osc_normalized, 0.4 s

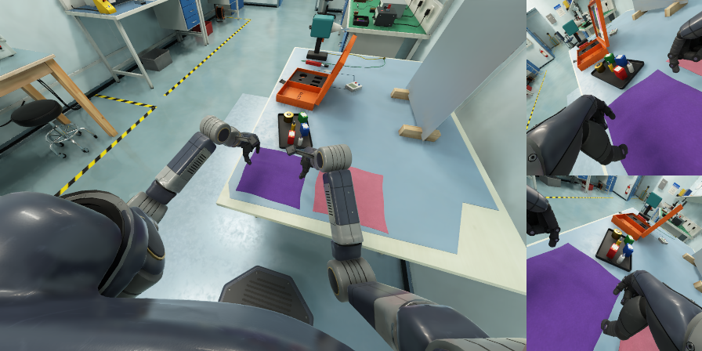R 535 -7 78, -2 16 -99, 100 10 0, 33, tips 15 14 124, 15 80 125, 6 44 74, -10 40 66, -21 39 60. L 544 191 79, -3 -17 -98, -98 19 0, 34, tips 15 -13 124, 15 -80 125, 6 -44 74, -10 -40 66, -21 -39 60. Base. Camera 101 21 615, 55 16 -82, 28 -96 0

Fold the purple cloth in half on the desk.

[0.018, 0.039, -0.348, 0.000, 0.000, 0.000, 0.31, 0.000, 0.000, 0.000, 0.000, 0.000, 0.000, 0.000, 0.000, 0.000, 0.000, 0.000, 0.000, 0.000, 0.000, 0.000, 0.019, 0.040, -0.348, 0.000, 0.000, 0.000, 0.30, 0.000, 0.000, 0.000, 0.000, 0.000, 0.000, 0.000, 0.000, 0.000, 0.000, 0.000, 0.000, 0.000, 0.000, 0.000, 0.000, 0.000, 0.000]
